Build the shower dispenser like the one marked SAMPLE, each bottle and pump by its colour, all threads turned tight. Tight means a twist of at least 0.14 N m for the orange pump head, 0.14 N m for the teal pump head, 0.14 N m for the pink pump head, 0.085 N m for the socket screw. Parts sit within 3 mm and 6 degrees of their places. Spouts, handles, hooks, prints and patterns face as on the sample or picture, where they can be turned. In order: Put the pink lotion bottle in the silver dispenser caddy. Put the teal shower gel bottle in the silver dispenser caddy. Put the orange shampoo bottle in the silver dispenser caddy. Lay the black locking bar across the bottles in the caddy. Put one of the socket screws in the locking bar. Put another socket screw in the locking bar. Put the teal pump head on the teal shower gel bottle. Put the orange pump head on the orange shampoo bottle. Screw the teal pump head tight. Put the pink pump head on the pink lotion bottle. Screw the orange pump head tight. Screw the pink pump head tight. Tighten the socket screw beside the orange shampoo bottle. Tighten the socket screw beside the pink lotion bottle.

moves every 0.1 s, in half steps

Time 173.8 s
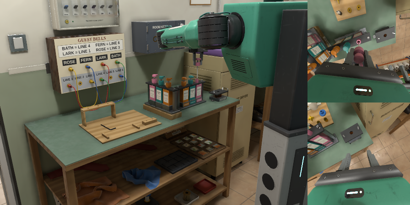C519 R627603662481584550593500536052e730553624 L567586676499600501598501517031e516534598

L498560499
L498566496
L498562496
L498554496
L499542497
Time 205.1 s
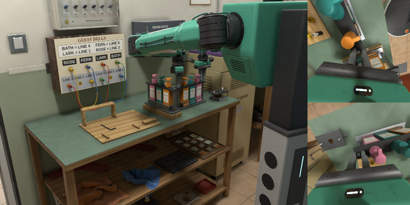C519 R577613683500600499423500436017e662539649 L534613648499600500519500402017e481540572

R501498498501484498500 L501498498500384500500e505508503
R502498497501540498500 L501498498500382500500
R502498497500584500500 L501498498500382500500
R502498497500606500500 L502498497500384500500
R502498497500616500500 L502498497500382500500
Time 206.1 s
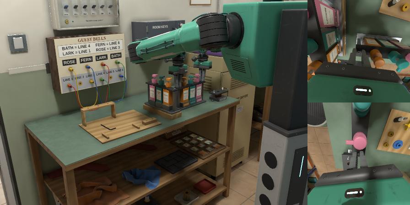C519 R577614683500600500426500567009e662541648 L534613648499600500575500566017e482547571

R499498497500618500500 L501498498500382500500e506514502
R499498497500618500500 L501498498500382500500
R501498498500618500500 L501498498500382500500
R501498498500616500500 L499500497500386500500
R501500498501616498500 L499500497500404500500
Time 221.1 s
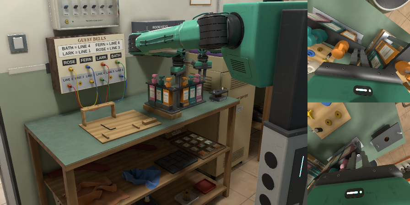C519 R576614684500600500593500536018e662545647 L534613648499600500438500421009e481538573

R502500497498376499500 L499500497499618502500
R504500498498378499500 L499500497502618501500e503486507
R504500498500382500500 L499500497502614501500
R502500497500396500500 L499500497500600500500
R499500497500424500483 L501500498499572502510
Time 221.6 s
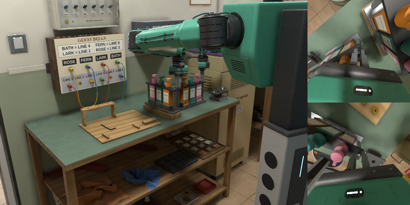C519 R577614683501600500515500599017e662543648 L534613648499600500401499510009e481535574

R501500498500480500500 L501500498499516502508
R501500498500534500500 L501500498500458500500
R501500498500574500500 L501498498500416500500
R501502498500596500500 L501498498500392500500
R501502498500606500500 L501498498500384500500
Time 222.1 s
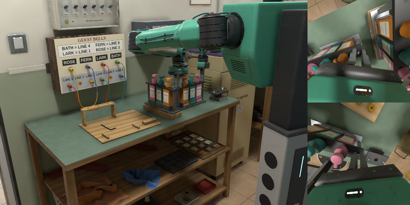C519 R577614683501600500544500590009e662544648 L534613648499600500404499472017e482536574

R501502498500608500500 L501498498500382500500
R501502498500608500500 L501498498500382500500
R503502499500606500500 L501500498500382500500
R503502499501592498500 L501498498500382500500
R503502499501572498500 L501498498500382500500
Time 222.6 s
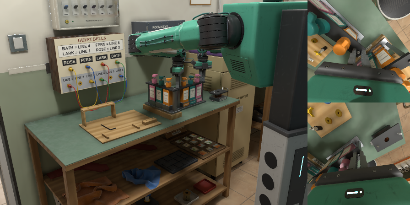C519 R576614683500600500598500521009e662546647 L534613648499600500478500402017e481539573

R503502499500542500500 L500498500500380500500
R503502499500518500500 L500498500500382500500e503506502
L501500498500380500500
L501498498500386500500
L501500498500400500500
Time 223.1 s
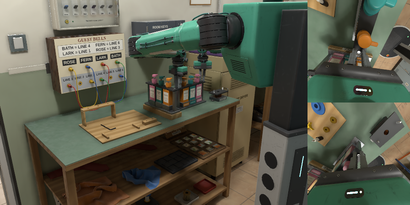C519 R576614683500600500600500503009e662546647 L534613648499600500575500433017e481541573

L501498498500424500500
L503498499500456500500
hold
hold
hold
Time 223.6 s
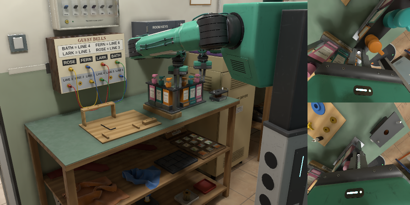C519 R576614683500600500600500503009e662546647 L534613648499600500593501464017e482542572

R503502499500516500500 L501498498500524500483
R503502499500534500500 L501498498500550500500
R503502499501548498500 L501498498500574500500
R503502499501558498500 L501498498500590500500
R503502499500562500500 L501498498502598501500
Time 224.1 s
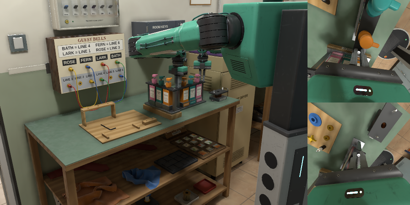C519 R576614683501600500597499474009e662547647 L534613648499600500566500425008e482541573

R503502499500562500500 L501500498502598501500
R503502499500564500500 L501500498500600500500
R503502499498564499500 L502500497500596500500
R503502499498564499500 L502500497500584500500
R503502499501564498500 L502500497500566500500
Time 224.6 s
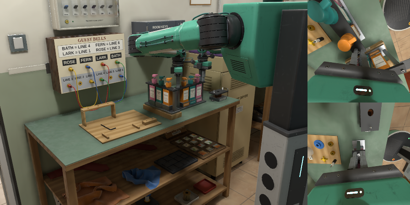C519 R576614683500600499569499428009e662549646 L534613648499600500487500401009e481539573

R503502499501564498500 L502500497500538500500
R503502499500562500500
R503502499500564500500
R504502498500562500500
R504502498500554500500
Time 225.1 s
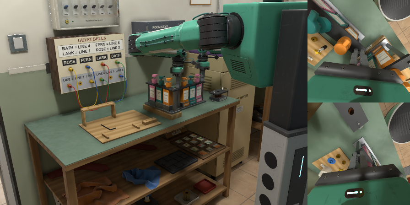C519 R576614683500600500522500402009e662551646 L534613648499600500471500404009e481539573

R504502498498542499513
R503502499498526499500
R503502499
hold
hold
hold
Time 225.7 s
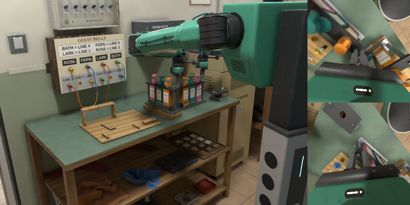C519 R576614683500600499503499400021e662552646 L534613648499600501471500404009e481539573

R502486501 L500500496499514502500
R502466501 L500500496499530502500
R500438500 L500500496500546500500
R501418498 L500500496500554500500
R500408496 L499500497500560500500e506494509
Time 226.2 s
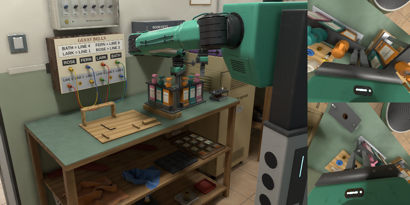C519 R577603683500600499503499400022e663547647 L534613648499600500444500417009e481538573

R501412498 L499500497500562500500
R501430498 L499500497500560500500
R501450498 L499500497500560500500
R499474497 L499500497499560502500
R499490497 L499500497499560502500
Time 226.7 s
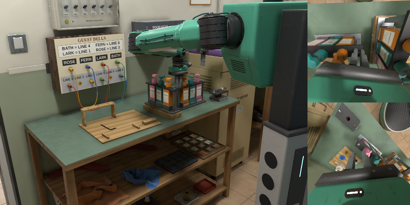C519 R577588683501600500502500400022e663540649 L534613648499600500409499458009e481536574

L499500497500560500500
L499500497500560500500
L501500498500562500500
L501500498500560500500
L501500498500552500500
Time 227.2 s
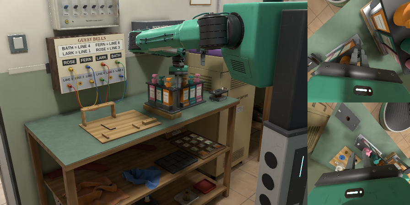C519 R576588683501600499502499400022e663540649 L534613648499600500401499511009e482535574

L501500498500540500513
L501500498500522500500
hold
hold
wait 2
L501482498
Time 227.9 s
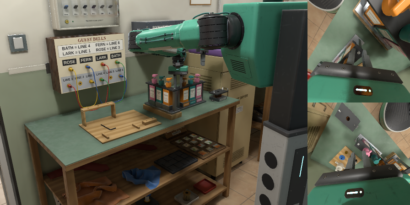C519 R576588683501600499502499400022e663540649 L534613648499600500404499529022e482535574

L501464498
L501438498e496464502
L501420498e496458502
L501408498
L502414497500502500500
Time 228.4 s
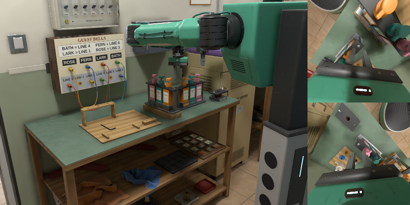C519 R576588683501600499502499400022e663540649 L534598648499600500404499529022e480526574

L503430499
L503450499
L502474497
hold
hold
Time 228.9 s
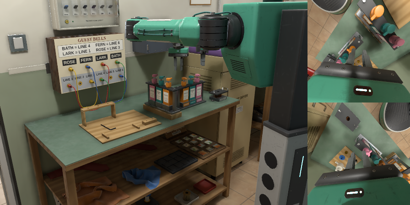C519 R576588683501600499502499400022e663540649 L534587648499600500405499530022e479521573

hold
L501498498
hold
hold
hold
